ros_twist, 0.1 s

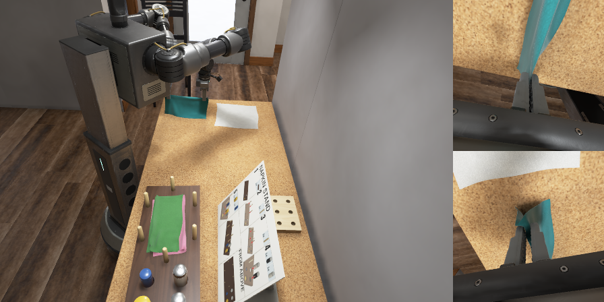R 455 -83 110, 0 0 -100, -75 -66 0, 9. L 323 70 111, 0 0 -100, -75 -66 0, 2. Base. Camera -600 -1041 934, 61 45 -65, 63 -77 6

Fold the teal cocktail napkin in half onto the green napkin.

right_twist: {linear: {x: 0.003, y: 0.000, z: 0.034}, angular: {x: 0.00, y: 0.00, z: 0.00}}
right_gripper: {position: 0.005}
left_twist: {linear: {x: 0.002, y: 0.000, z: 0.028}, angular: {x: 0.00, y: 0.00, z: 0.00}}
left_gripper: {position: 0.000}
cmd_vel: {linear: {x: 0.000, y: 0.000}, angular: {z: 0.00}}
